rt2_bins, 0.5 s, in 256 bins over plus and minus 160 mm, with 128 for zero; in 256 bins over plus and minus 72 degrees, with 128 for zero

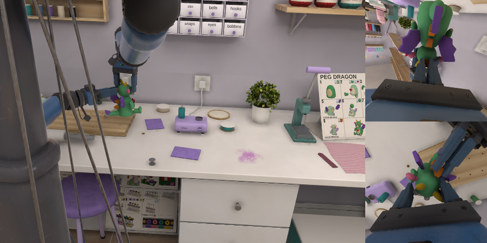R 633 104 192, -4 0 -100, -2 100 0, 65. L 593 142 189, 74 -67 6, 68 74 -4, 11. Base. Camera -530 -437 626, 88 21 -42, 25 -97 4

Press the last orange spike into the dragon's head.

0 128 128 128 128 128 128 185 133 124 127 128 128 128 255 128 128 128
